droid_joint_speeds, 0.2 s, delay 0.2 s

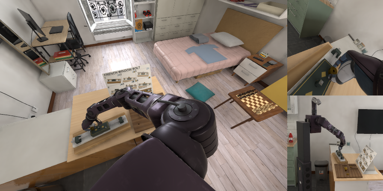R joints 55 11 -96 50 102 -30 -51, 508 46 112, 0 -1 -100, 28 96 -1, 10, tips 12 23 105, 13 54 106, 5 37 62, -8 34 55, -18 33 50. Torso joints 919. Base. Head -48 55. Camera 100 -54 810, 38 -43 -82, -74 -67 0

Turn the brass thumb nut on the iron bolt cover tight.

[-0.27, 0.12, 0.45, 0.41, -2.38, -0.37, 2.61, 1.00, 0.005, -0.005, 0.000, -0.004, -0.005, -0.002, 0.000, 0.000, -0.013, 0.000, 0.000, 0.000, -0.001, 0.000, -0.008, 0.000, 0.000, 0.000, 0.00, 0.00, 0.00]
